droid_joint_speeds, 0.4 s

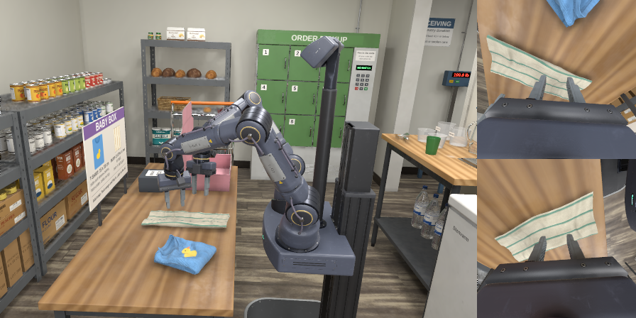R joints -3 36 36 96 -32 63 -21, 436 -5 111, 0 19 -98, -95 31 6, 41. L joints -8 32 6 86 -14 63 -49, 510 118 112, 2 -19 -98, 93 37 -5, 41. Torso joints 416. Base. Camera 251 1308 666, 3 -95 -30, -100 -4 4

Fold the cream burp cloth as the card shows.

[0.21, 0.21, 0.19, -0.29, -0.10, 0.13, -0.78, 0.63, 0.09, -0.10, 0.19, 0.23, 0.00, -0.10, -0.55, 0.63, 0.001, 0.000, 0.000, 0.000]
